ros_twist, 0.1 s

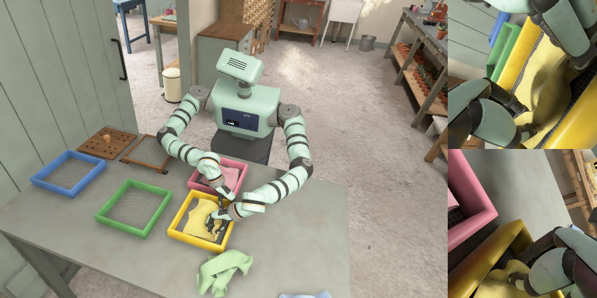R 610 77 39, 29 -9 -95, 2 100 -9, 0, tips 13 34 104, 18 46 105, 3 46 105. L 709 77 38, 29 -9 -95, 1 100 -9, 0, tips 13 -33 103, 17 -45 105, 3 -46 105. Base. Camera 1222 245 858, -74 -22 -63, -32 95 4

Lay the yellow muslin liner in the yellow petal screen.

right_twist: {linear: {x: 0.000, y: 0.000, z: 0.000}, angular: {x: 0.00, y: 0.00, z: 0.00}}
right_gripper: {position: 0.012}
right_thumb: {thumb_x: 0.000, thumb_y: -0.080, thumb_z: 0.020}
right_index: {index_x: -0.001, index_y: 0.060, index_z: 0.009}
right_middle: {middle_x: -0.009, middle_y: 0.050, middle_z: 0.010}
left_twist: {linear: {x: 0.000, y: 0.000, z: 0.000}, angular: {x: 0.00, y: 0.00, z: 0.00}}
left_gripper: {position: 0.013}
left_thumb: {thumb_x: 0.000, thumb_y: 0.070, thumb_z: 0.010}
left_index: {index_x: 0.010, index_y: -0.071, index_z: 0.000}
left_middle: {middle_x: 0.000, middle_y: -0.041, middle_z: 0.000}
cmd_vel: {linear: {x: 0.000, y: 0.000}, angular: {z: 0.00}}
